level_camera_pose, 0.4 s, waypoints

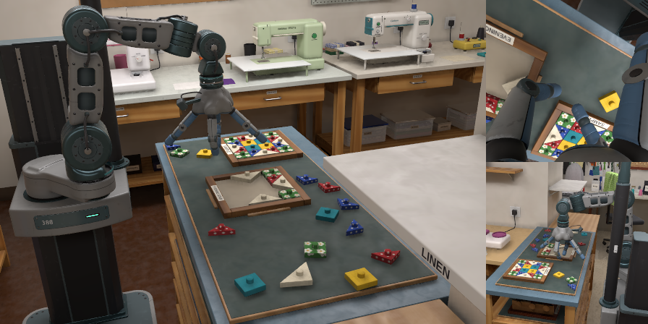R -88 468 1230, 1 100 0, 4 0 100, 31, tips 0 -25 158, 124 0 138, 0 25 158, -124 0 138. Base. Camera 547, -1 39 92, 100 4 0
R478617558501600500504500600031t500500500i500500500m500500500r500500500 B500500500

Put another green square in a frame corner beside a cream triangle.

R450620586500600500545500589031
